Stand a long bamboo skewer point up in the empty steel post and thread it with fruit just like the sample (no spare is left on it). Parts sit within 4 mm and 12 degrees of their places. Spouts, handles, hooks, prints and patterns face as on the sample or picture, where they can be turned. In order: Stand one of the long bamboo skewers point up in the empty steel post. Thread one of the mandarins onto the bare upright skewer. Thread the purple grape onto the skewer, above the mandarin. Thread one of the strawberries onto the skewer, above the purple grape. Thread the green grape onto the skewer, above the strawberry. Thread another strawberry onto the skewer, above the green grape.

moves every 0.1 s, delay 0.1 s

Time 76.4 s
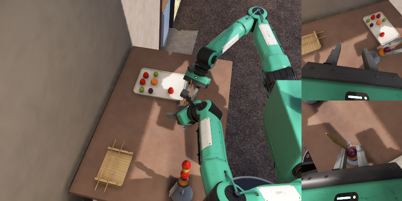C550 R538774484466581452418500557025e625724573 L516747445449564557574500567053e542693323

hold
hold
hold
R504498503
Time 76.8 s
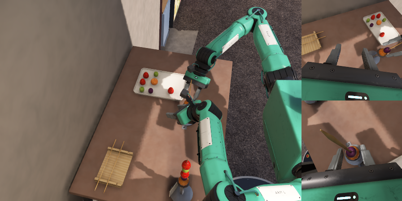C550 R538775484466581452418500557045e625724573 L516747445449565557574500567053e542693323

R510496511
R515494521500502500500e524561499
R518494530501507499500e529574494
R514498536501512499500e529565489
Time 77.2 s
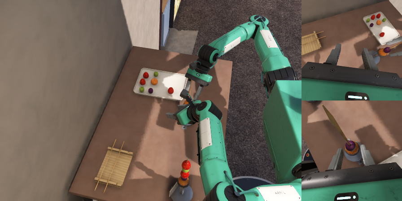C550 R541773489465581452419500558045e632739574 L516747445449565557574500567053e542693323

R503503537501515499500e521544489
R491508536501517498500
R480512532501518498500
R475515528502518498500
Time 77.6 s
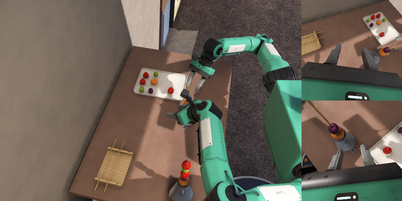C550 R543774504458582461432501574045e641761570 L516747445449564557574500567053e542693323

R474517527502518498500
R474518526501518499500
R475519525501518499500
R477520524502518499500
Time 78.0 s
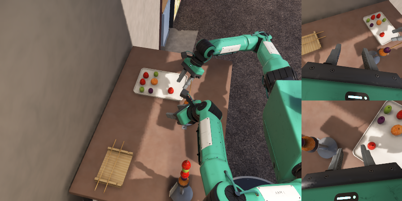C550 R531782516452583474454501589045e639756571 L516747445449565557574500567053e542693323

R479521522502517499500
R483521518501515499500
R487518514501511500500
R492512509501507500500
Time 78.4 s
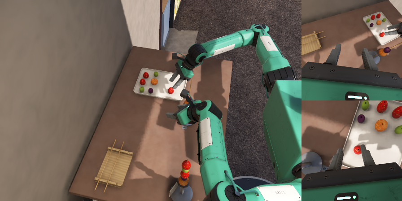C550 R522792526449585488477500597045e634746573 L516747445449565557574500567053e542693323

R498505503500503500500
R501500500
hold
hold
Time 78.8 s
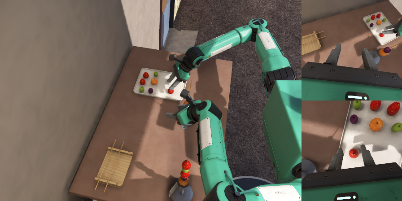C550 R519796528448585491483500599045e632740574 L516747445449565557574500567053e542693323

hold
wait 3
R503508500
R504517501e500494501
R504520501e496487501
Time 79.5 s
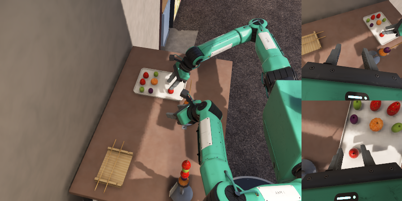C550 R520797529448585491483500599045e632740574 L516747445449564557574500567053e542693323

R502518500e491480501
R501514499e489479500
R501509500e490481500
R502504500e493487500
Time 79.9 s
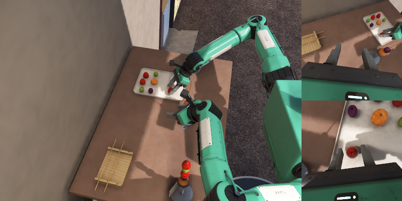C550 R520805529448585491483500599045e630735574 L516747445449565557574500567053e542693323

Re495493500
hold
R501498499501500500497
hold
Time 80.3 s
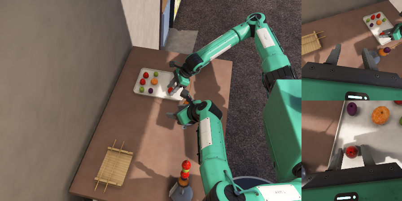C550 R520807529448585491483500599045e629732574 L516747445449565557574500567053e541693323

R502499499500500500500
R502499500499500500497
hold
R501498500500500500497
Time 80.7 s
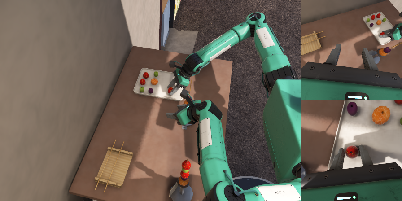C550 R520807529448585491483500599039e628732574 L516747445449565557574500567053e541693323

hold
R502499499501500500497
R502499499
R502499499500500500497
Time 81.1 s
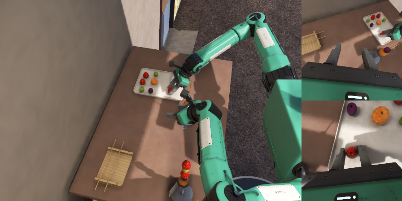C550 R520807529448585491483500599033e628732574 L516747445449565557574500567053e541693323

hold
hold
hold
hold
R501488500e507513500
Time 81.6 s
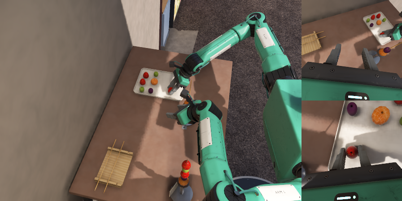C550 R520807529448585491483500599031e628732574 L516747445449565557574500567053e541693323

R501475499500499500500e513530499
R503462497500495500500e514537498
R505453495500490501500e509525497
R509450492500487500500
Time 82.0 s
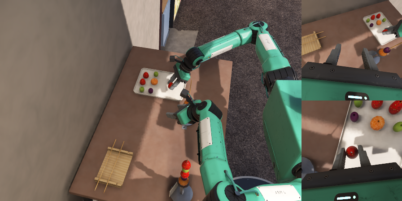C550 R521795529449585489479500598031e633744573 L516747445449564557574500567053e542693323

R511447489500486500500
R511447488500485500500
R512446487500485500500
R513447487500485500500
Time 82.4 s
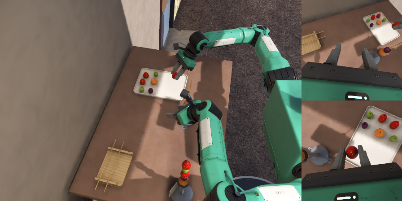C550 R525773524452585478458500591031e634748573 L516747445449565557574500567053e542693323

R514448486500485500500
R514449486500485500500
R514449484500485500500
R515453477500485500500
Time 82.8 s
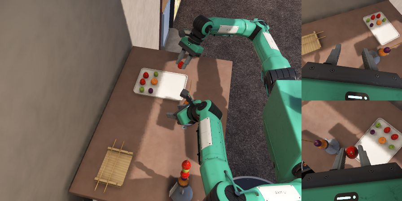C550 R530751519458585468439500579031e631740574 L516747445449565557574500567053e542693323

R517458469500485500500
R519468462500486500500
R518479458499487500500
R515489463499490500500
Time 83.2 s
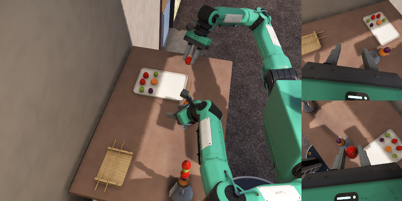C550 R537735505466585461424500565031e629725574 L516747445449564557574500567053e542693323

R511496472500493500500e495484498
R506500485500496500500
R503500494
hold
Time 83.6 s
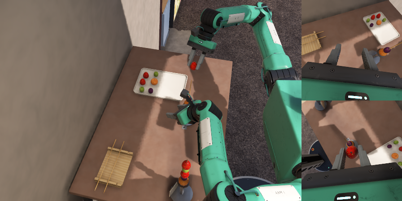C550 R541734496470585457418500557031e627717573 L516747445449565557574500567053e542693323

hold
R499499488
R496500478
R495501472
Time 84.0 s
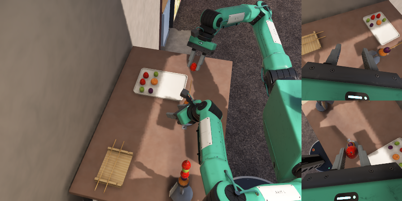C550 R540734493470585457418500557031e627715572 L516747445449565557574500567053e542693323

R495501473
R498504482
R500506492
R501507498
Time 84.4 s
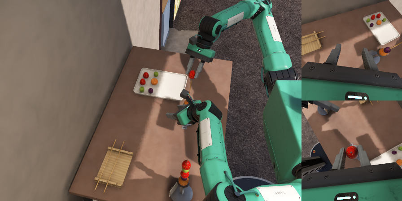C550 R538736484470585457418500557031e623704569 L516747444449564557574500567053e542693323

R501508499
R501509499
R501511499
R501519499
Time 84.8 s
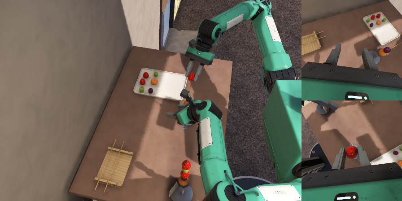C550 R538740484470585457418500557031e623705570 L516747445449564557574500567053e542693323

R501527499
R501532499
R501533499
R501534499
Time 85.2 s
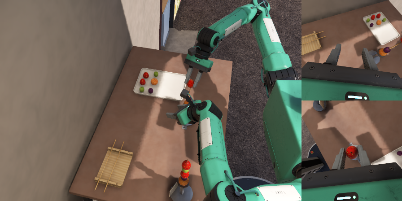C550 R538751484470585457418500557032e622709571 L516747445449565557574500567053e542693323

R501533499
R501530499500500500497
R501525499500500500508e497507501
R501518499e497506501
